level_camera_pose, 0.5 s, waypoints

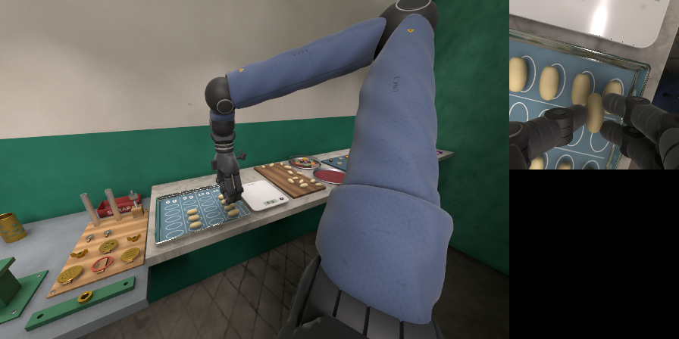R -97 333 539, 1 100 1, 61 0 -79, 13, tips 0 -18 176, 15 17 178, -15 17 178. Base. Head -56 22. Camera 407, 0 38 92, 100 0 0
R476583385501600501561500421013t500500500i500500500m500500500 B500500500 E500500

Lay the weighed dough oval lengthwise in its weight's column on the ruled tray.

R465593373500600500546500411000t500503499i500498499m500497499
